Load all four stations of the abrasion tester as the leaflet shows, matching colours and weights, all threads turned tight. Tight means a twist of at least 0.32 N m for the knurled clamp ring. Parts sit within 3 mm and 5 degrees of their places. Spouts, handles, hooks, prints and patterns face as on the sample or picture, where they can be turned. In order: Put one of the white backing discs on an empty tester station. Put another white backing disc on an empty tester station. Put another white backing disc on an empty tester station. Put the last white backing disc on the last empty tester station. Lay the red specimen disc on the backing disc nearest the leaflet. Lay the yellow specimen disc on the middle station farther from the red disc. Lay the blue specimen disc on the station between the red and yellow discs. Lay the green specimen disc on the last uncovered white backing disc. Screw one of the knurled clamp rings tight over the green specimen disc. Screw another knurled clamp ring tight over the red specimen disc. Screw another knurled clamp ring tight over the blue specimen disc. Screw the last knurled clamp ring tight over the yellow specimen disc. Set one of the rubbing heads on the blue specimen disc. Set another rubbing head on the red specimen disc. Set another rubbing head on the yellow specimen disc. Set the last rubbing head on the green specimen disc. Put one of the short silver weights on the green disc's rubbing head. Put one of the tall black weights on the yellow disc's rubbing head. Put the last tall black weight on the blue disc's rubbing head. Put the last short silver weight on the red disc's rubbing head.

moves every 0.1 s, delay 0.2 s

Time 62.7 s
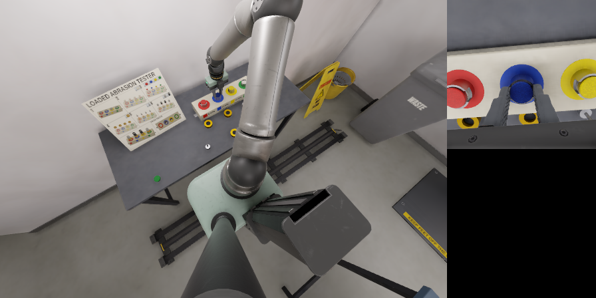C568 R490665402500600500585500553031e526541350

hold
R499497499
R497488495
R492482486
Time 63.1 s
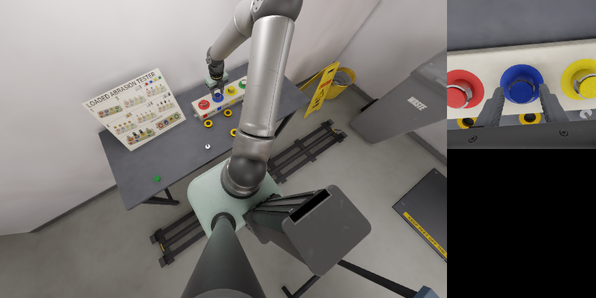C568 R490664401500600500585500553046e526540350

R483482472
R474486462
R471491457
R471496455
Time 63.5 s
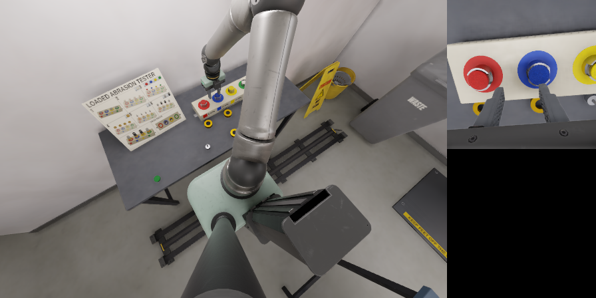C568 R483657390500600500585500553046e522532342

R471499455
R471501455e481490486
R471502455e480492488
R471503455e478493487
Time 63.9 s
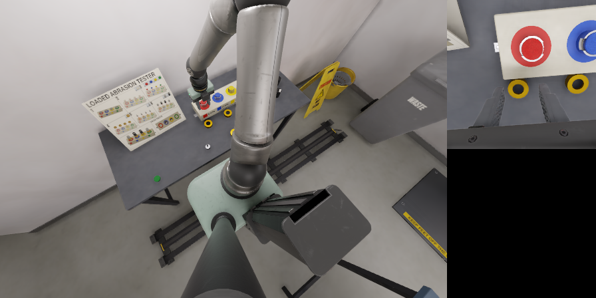C568 R472656373500600500585500553046e515527336

R470504455e476495487
R471504455e475496488
R471505455e474497489
R471506456e472499489
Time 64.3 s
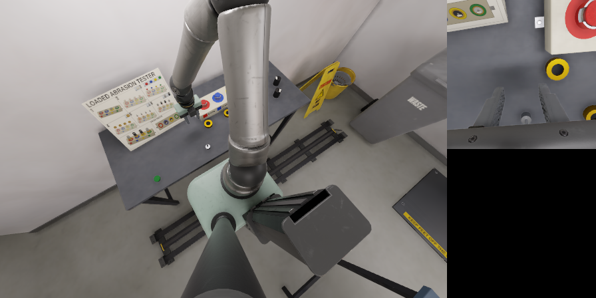C568 R457658350500600500585500553046e502523329

R471507456e471501488
R471507455e470502487
R471507455e469504486
R471508456e469505486
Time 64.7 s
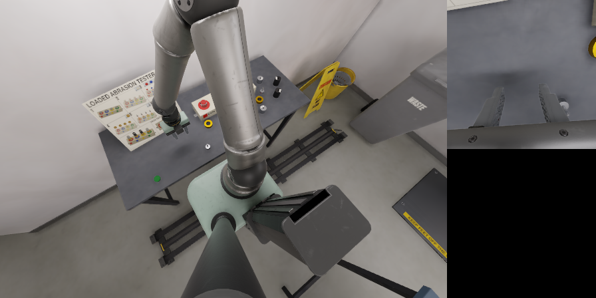C568 R445660333500600500585500553046e492523324

R471508456e468507485
R471509455e468508483
R471509455e468509482
R472510457
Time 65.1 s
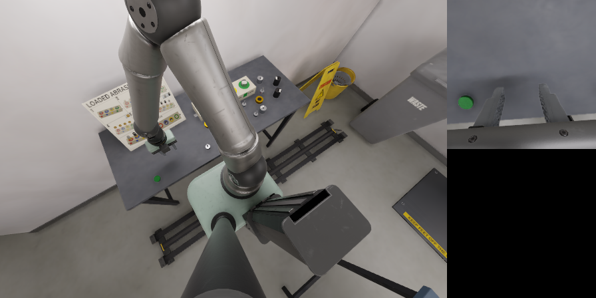C568 R432664313500600500585500553046e478525318

R474510461
R478509466
R483508474
R488506482
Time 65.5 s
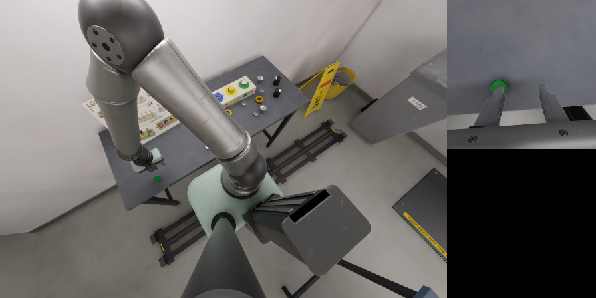C568 R419669294500600500585500553046e461531308

R493505488
R495504492
R497503495
R498503497
